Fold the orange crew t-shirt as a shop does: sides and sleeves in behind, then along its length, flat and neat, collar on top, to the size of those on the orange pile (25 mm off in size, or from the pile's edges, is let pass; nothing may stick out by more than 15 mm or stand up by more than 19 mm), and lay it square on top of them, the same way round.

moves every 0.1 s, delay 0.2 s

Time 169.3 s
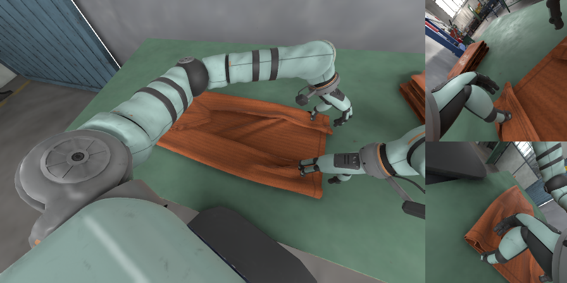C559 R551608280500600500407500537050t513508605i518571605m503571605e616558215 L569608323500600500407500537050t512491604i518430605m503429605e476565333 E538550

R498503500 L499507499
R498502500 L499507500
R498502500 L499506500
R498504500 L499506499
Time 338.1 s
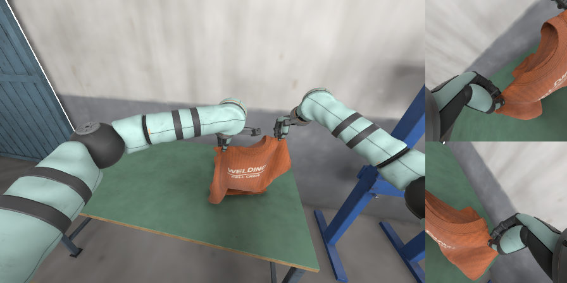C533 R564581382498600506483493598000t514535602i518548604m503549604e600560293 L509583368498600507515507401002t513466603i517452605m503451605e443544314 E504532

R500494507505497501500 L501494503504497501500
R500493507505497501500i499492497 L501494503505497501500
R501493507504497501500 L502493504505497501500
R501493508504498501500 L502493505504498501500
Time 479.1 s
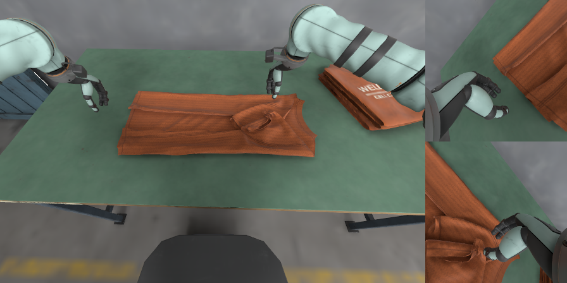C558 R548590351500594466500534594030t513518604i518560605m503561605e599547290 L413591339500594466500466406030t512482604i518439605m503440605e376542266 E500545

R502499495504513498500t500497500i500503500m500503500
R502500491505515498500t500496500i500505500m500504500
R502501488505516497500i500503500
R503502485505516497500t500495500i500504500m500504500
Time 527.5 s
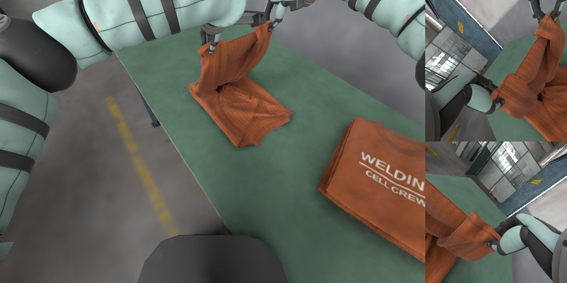C558 R544561394490598518449479583002t513534603i518549605m503548605e582530296 L497561361495599516529517406003t514465602i518450605m504450605e438531301 E500545

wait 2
R500499496 L500499497
R501501495501500501500 L501501496501500500500
R503503493502499501500 L502503493
R504505490502499501500 L504505491501500501500
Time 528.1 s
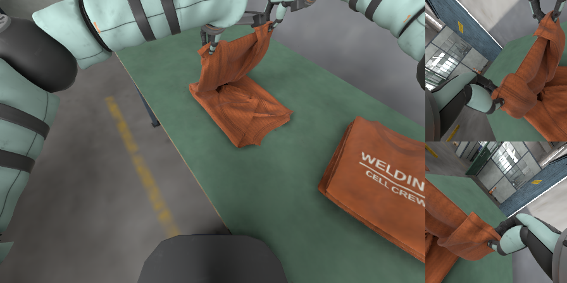C558 R544562393489598519449478583002t513534603i518549605m503548605e584530296 L498561360495598517529518406003t514465602i518450605m504450605e438532301 E500545

R506507488 L505507489502500501500
R507509486501500501500 L506509487
R507510485501499501500 L507511486
R508511484501499501500 L508512485501500500500
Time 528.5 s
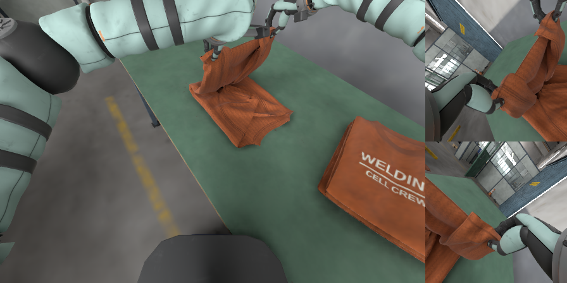C558 R547566389488597521449475582002t513534603i518549605m503548605e592531292 L500565356494598519529520406003t514465602i518450605m504450605e438533301 E500545

R509513483501500501500 L508512484
R509513483502500501500 L509513483501500500500
R509513483502499501500 L509514483
R509513483501499501500 L508514483501500501500
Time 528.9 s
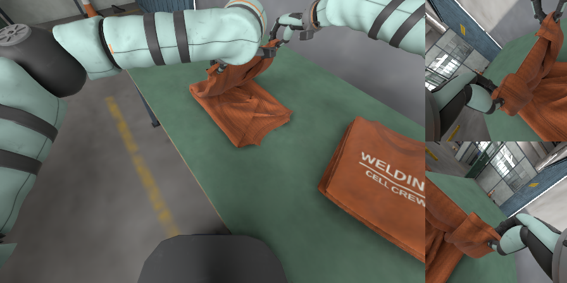C558 R551572382486596524449473581002t513534603i518549605m503548605e601532287 L504571350494598521529522407002t514465602i518450605m504450605e440535302 E500545

R508514483 L508514484
R508513484501499501500 L508514484501500500500
R507513485 L507513485
R506512486501500501500e509504492 L507512486501500500500
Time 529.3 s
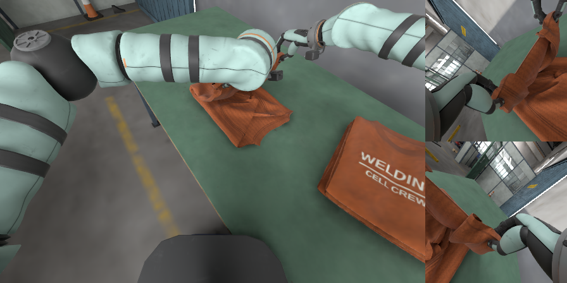C558 R555578376484596525448470580002t513534603i518549605m503548605e608534282 L508578344493597522528523407002t514465602i518450605m504450605e443537302 E500545

R506511487501500501500e508502492 L506511487
R506511488502499501500 L505511488
R506513488 L506513488500501500500
R506513487501500501500 L507514487501501500500
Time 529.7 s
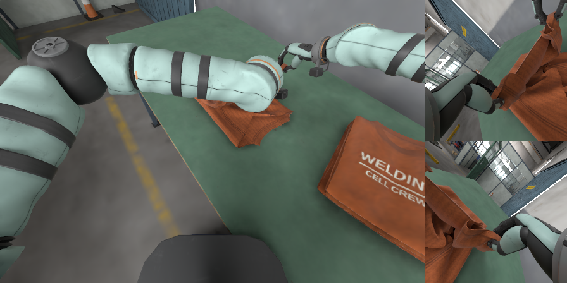C558 R558584371483595527448468579002t513534603i518549605m503549605e612535277 L511584338493597523528524407002t514465602i518450605m504450605e446538302 E500545

R506514486501500501500 L507514486
R507514486501499501500 L507514486
R507515486501499501500 L506514487500501500500
R506515486501499501500 L506515487
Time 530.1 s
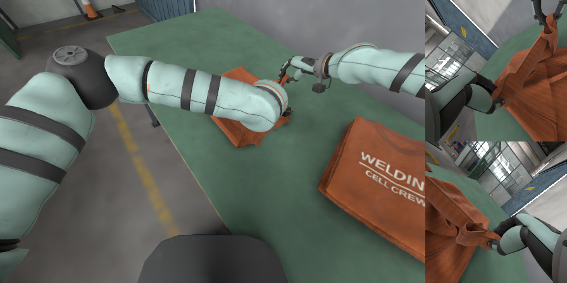C558 R562591365481594528448466578002t514534603i518549605m503549605e616538273 L515591333493597524528525407002t514465602i518450605m504450605e450541302 E500545

R505514487 L506515487
R505514487501500500500 L506514487501500500500
R505513488502500501500 L506512488
R504512488502499501500 L505512489500501500500
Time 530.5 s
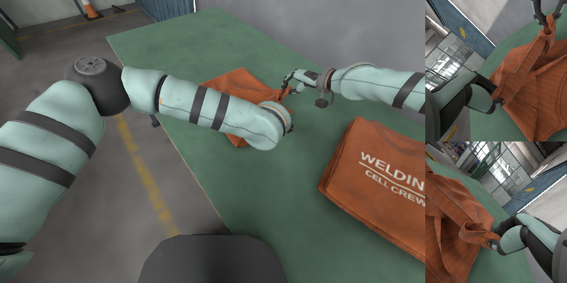C558 R565599360480593530448464578002t514534603i518549605m503548605e619540269 L518599328493597525527526407002t514465602i518450605m504450605e455545301 E500545

R504511489 L504511490500501500500
R503509491501500501500 L504510491
R502507492501500501500 L503508492501500500500
R501506493501499501500 L503506493501501500500
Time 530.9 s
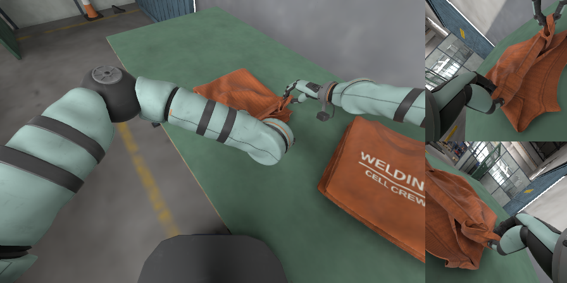C558 R567604356478592532448462576002t514534603i518549605m503548605e622543266 L520604324493596525526526407002t514465602i518450605m504450605e458548300 E500545

R500504494502499501500 L501503495
R500502496 L500501496
Rt501515494
L499499499
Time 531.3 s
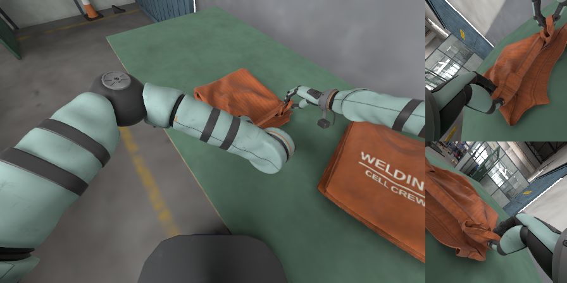C558 R568607355477591533448459575002t514534603i518549605m503548605e623547264 L521607322493596526525527407002t514465602i518450605m504450605e459549300 E500545

L499499499
R498498498m500493497
hold
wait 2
R498498498499500499500i499488495m501494497 Lt501487495
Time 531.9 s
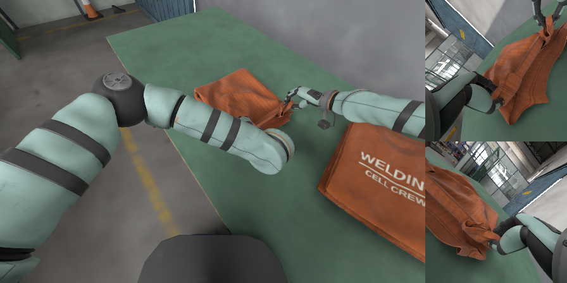C558 R568607355477591533448459575002t514534603i518549605m503548605e623547264 L521607322493596526525527407002t514465602i518450605m504450605e460549300 E500545

R498498498498500498500t500508497i499492497m501497498 L499498498499500500500t500493498i499507497m500502499
R498497498498500498500t500497501i500501500m501503500 L499498498498500500500t499505501i500500499m500497500
R498497497497500498500t499493501i500502500m500504500 L500498498498499499500t499509502i500498500m500497501
R499497496497500498500t499487501i501508500m500509500 L500499497498499499500t499514502i500493501m500492501
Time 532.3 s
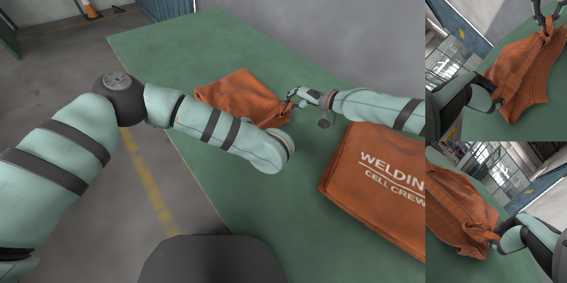C558 R568607354478593531447462576003t513534603i517549605m503549605e623545265 L522607322493597525525526407004t514466603i518449605m504450605e460549300 E500545

R499497496497500497500t499491501i501504500m500503500e497491504 L500499496t499510502i500495501m500496501
R499497495497500497500t500491500i500507500m500506500 L500498496498500499500t500509500i500493500m500494500
R499497495497500498500t500497500i500502500m500502500 L500498496t500501500i500499500m500499500
R499498495497500498500t500495500i500506500m500506500 L500499496498500500500t500505500i500495500m500495500
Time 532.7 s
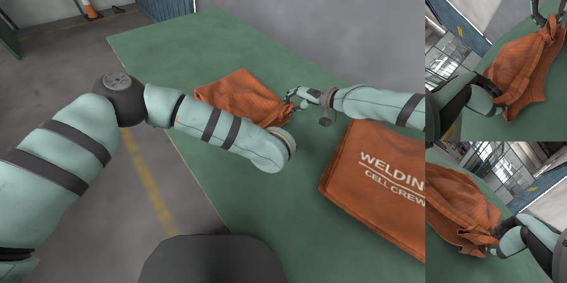C558 R569607353482595526446468578020t512523604i518555605m503555605e622542266 L522607321494597522526523406023t512479605i518443606m504444606e459550300 E500545

R499497495497500498500t500498500i500502500m500503500 L501499497498499500500t500501500i500499500m500498500
R499497494497500497500t500494500i500506500m500506500 L501499496498499499500t500506500i500494500m500494500
R499497494497500497500t500498500i500502500m500502500 L500498496t500501500i500499500m500499500
R499497495497500498500t500494500i500506500m500506500 L500498496498500499500t500506500i500494500m500494500
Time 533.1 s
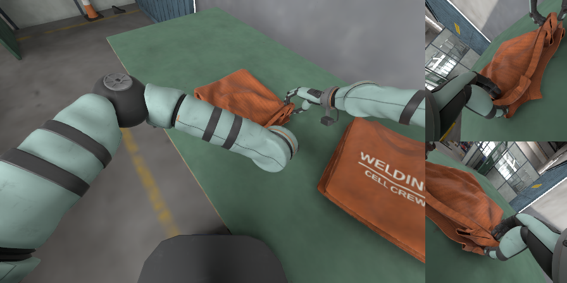C558 R569607351485597521445474579031t512518604i518561605m503561605e622540265 L523608320495598518527519406031t512483605i518439605m504439606e460550300 E500545

R499497495497500498500t500498500i500502500m500502500 L500499496t500501500i500499500m500499500
R499498495497500498500t500494500i500506500m500506500 L500499497498499500500t500506500i500494500m500494500
R500498496497500498500t500498500i500502500m500502500 L500499497498499500500t500501500i500499500m500499500
R499497496498500498500t501494500i500506500m500506500 L500498497498500499500t500506500i500494500m500494500
